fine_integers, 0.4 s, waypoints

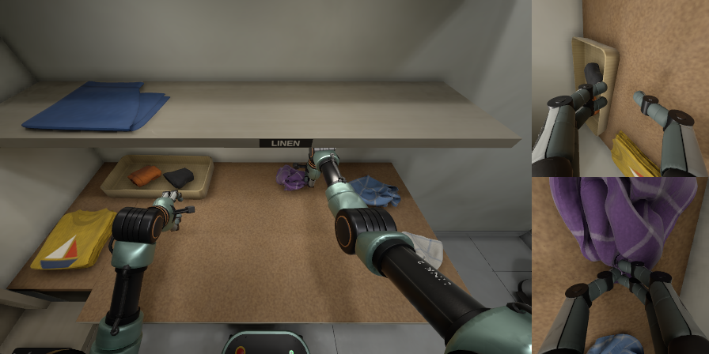R 706 -188 823, 25 -2 -97, 97 -5 25, 0, tips 0 -8 146, 12 5 147, -12 3 147. L 487 285 942, 66 11 -74, -73 -13 -67, 36, tips 0 27 145, 12 -26 147, -12 -26 146. Base. Head 0 48. Camera 132 1 1487, 67 0 -74, 0 -100 0
70606,-18764,82320,21396,20271,2527,0,0,-772,14599,1151,467,14705,-1151,277,14748,48667,28505,94173,-19211,16198,-6186,3626,0,2713,14543,1151,-2614,14694,-1152,-2633,14640,0,0,0,13,8364

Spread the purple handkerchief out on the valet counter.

70580,-18794,82060,21328,20218,2626,0,0,1866,13031,1152,-1515,13614,-1151,-1885,13516,48662,28504,94108,-19212,16198,-6188,3716,0,2754,14520,1152,-2620,14696,-1152,-2649,14673,14,-18,7,82,8395
